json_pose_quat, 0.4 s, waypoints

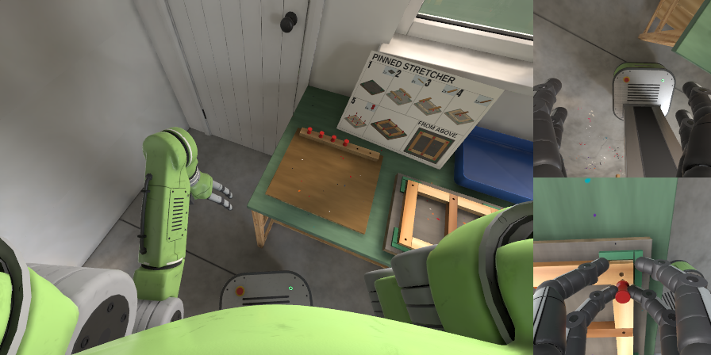R 115 -694 85, 1 1 -100, -89 45 0, 27, tips 19 -21 146, 18 22 147, -18 13 147, -18 -12 148. L 351 163 147, 0 0 -100, 0 -100 0, 126, tips 18 74 147, 18 -74 147, -18 -74 147, -18 74 147. Base. Camera 95 -6 745, 48 -2 -88, -5 -100 0
{"right": {"position": [0.115, -0.694, 0.085], "rotation": [0.006, -0.523, 0.853, 0.002], "gripper": 0.027, "thumb": [0.019, -0.021, 0.146], "index": [0.018, 0.022, 0.147], "middle": [-0.018, 0.013, 0.147], "ring": [-0.018, -0.012, 0.148]}, "left": {"position": [0.351, 0.163, 0.147], "rotation": [0.000, -1.000, 0.000, 0.000], "gripper": 0.126, "thumb": [0.018, 0.074, 0.147], "index": [0.018, -0.074, 0.147], "middle": [-0.018, -0.074, 0.147], "ring": [-0.018, 0.074, 0.147]}, "base": [0.000, 0.000, 0.000]}

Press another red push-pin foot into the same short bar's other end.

{"right": {"position": [0.112, -0.696, 0.083], "rotation": [0.001, -0.522, 0.853, 0.000], "thumb": [0.019, -0.021, 0.147], "middle": [-0.018, 0.002, 0.144], "ring": [-0.018, -0.001, 0.143]}, "left": {"position": [0.352, 0.163, 0.146]}}
